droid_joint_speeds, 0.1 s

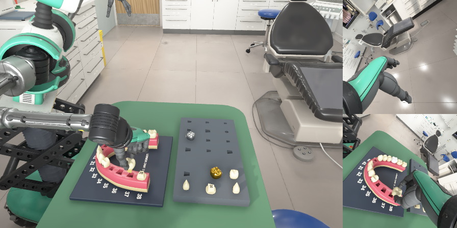R joints 92 110 -75 89 132 -85 -82, 364 -550 106, 0 0 -100, 49 87 0, 12, tips 15 28 124, 15 64 125, 7 45 63, -10 42 56, -22 42 51. L joints 8 76 60 118 87 -105 16, 408 435 279, 0 0 -100, -100 0 0, 96, tips 15 12 123, 21 -106 124, 4 -106 125, -13 -107 122, -28 -104 102. Torso joints 114. Base. Camera 365 -1063 584, 18 82 -55, 97 -22 -1

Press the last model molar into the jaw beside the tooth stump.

[-0.02, 0.00, -0.07, 0.00, 0.01, 0.07, -0.06, 1.00, 0.000, 0.000, 0.000, 0.000, 0.000, 0.000, 0.000, 0.000, 0.000, 0.000, 0.000, 0.000, 0.000, 0.000, 0.000, 0.00, 0.00, 0.00, 0.00, 0.00, 0.00, 0.00, 0.00, 0.000, 0.000, 0.000, 0.000, 0.000, 0.000, 0.000, 0.000, 0.000, 0.000, 0.000, 0.000, 0.000, 0.000, 0.000, 0.000, 0.000, 0.000, 0.00]
